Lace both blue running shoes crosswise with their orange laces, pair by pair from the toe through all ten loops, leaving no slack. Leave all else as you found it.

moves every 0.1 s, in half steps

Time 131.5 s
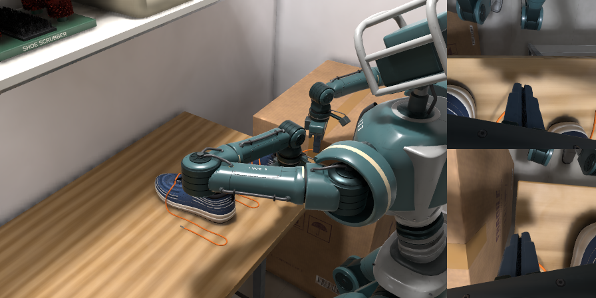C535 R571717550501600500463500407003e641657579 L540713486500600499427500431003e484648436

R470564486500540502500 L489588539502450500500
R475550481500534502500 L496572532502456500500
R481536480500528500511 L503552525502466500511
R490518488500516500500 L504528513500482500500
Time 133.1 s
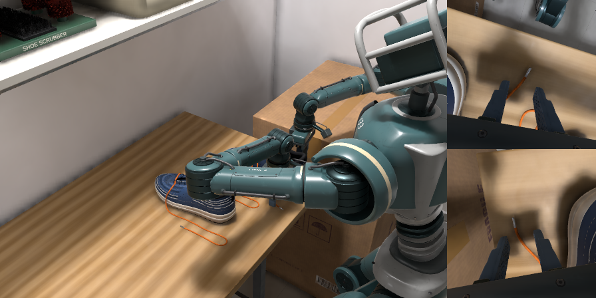C535 R559723549500600500452500412036e629662577 L534723496500600500445500417036e485655440

L495494505500502500500
hold
R500500500
hold
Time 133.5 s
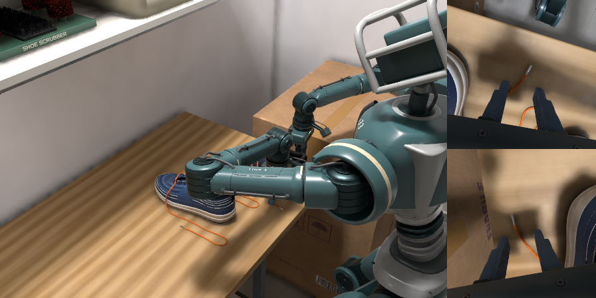C535 R559722549500600500453500412036e628662577 L534722497500600500444500417036e485655440

hold
hold
hold
hold
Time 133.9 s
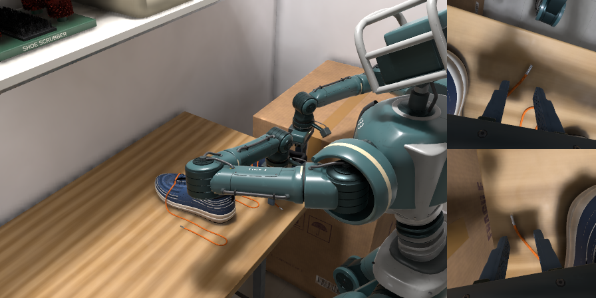C535 R559722549500600500453500412036e628662577 L534722497500600500444500417036e485655440

hold
hold
hold
hold
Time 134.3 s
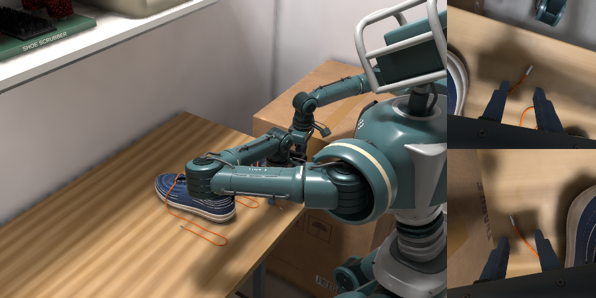C535 R559722549500600500453500412036e628662577 L534722496500600500444500417036e485655440

hold
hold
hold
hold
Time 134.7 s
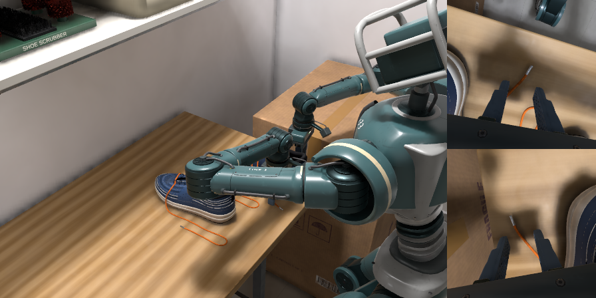C535 R559722549500600500453500412036e628662577 L534722496500600500444500417036e485655440

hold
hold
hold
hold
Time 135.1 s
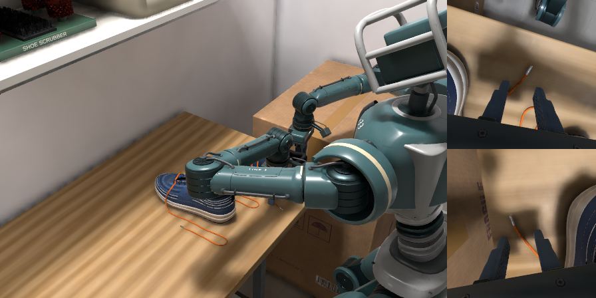C535 R559722549500600500453500412036e628662577 L534722497500600500444500417036e485655440

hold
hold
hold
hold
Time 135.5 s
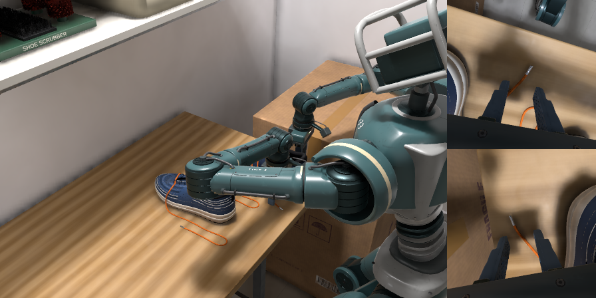C535 R559722549500600500453500412036e628662577 L534722496500600500444500417036e485655440

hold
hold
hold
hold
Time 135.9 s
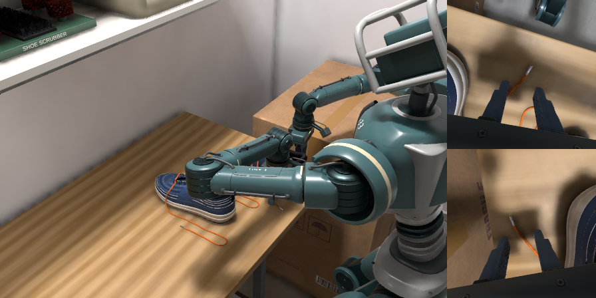C535 R559722549500600500453500412036e628662577 L534722497500600500444500417036e485655440

R500502500500498500480 L500502500500502500476
R500504500500494500500 L502504500500516500500
R500506502500490500500 L502508500500530500500
R500508502500490500500 L504508501500536500500
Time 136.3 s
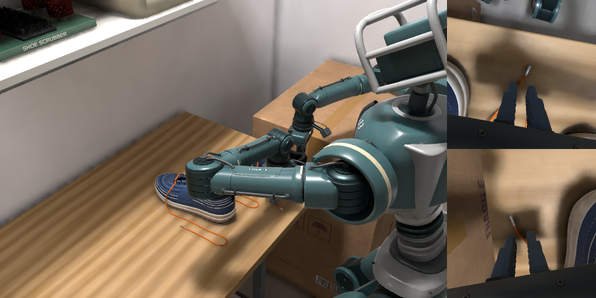C535 R559723549500600500457500410016e628662577 L535724497500600500433500426012e485655441

R502510502500490500500 L504508501500536500500
R502510502500488500500 L502510500500536500500
R502510502500488500500 L502512502500536500500
R502510502500492500500 L502512502500528500500
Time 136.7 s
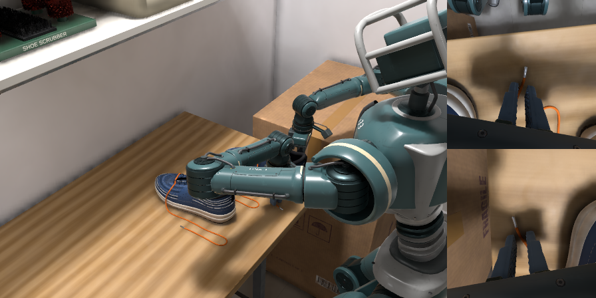C535 R559725549500600500465500406016e628663577 L535726497500600500416500446012e486655441

R502512500500496500500 L502510500500520500500
R500512500500498500500 L502510498
R500512500 L502510500
R500508500 L500508500500500500500
